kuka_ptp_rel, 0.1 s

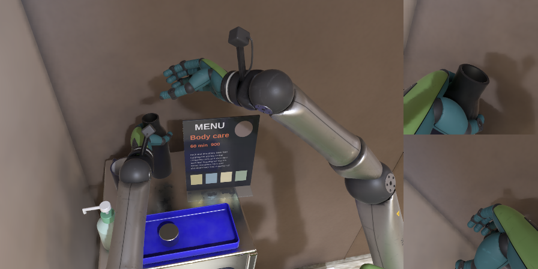R joints 145 4 -88 42 85 -71 112, 600 34 429, 62 71 -34, 76 -66 -1, 60, tips 15 9 125, 21 84 126, 4 84 126, -13 85 121, -27 87 109. L joints 120 20 -99 57 115 -31 71, 742 -20 181, 20 -90 -38, -98 -18 -9, 33, tips 19 -25 123, 21 -73 124, 4 -73 124, -12 -79 121, -28 -85 109. Camera 118 330 771, 60 -47 -65, -62 -78 -1

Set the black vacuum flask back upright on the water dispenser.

R: PTP_REL {A1 0.08, A2 -0.09, A3 -0.02, A4 -0.06, A5 -0.04, A6 -0.03, A7 -0.21}
R: GRIP(59.6)
L: PTP_REL {A1 -0.82, A2 -3.31, A3 -0.67, A4 -4.20, A5 -0.77, A6 0.70, A7 0.05}
L: GRIP(18.2)
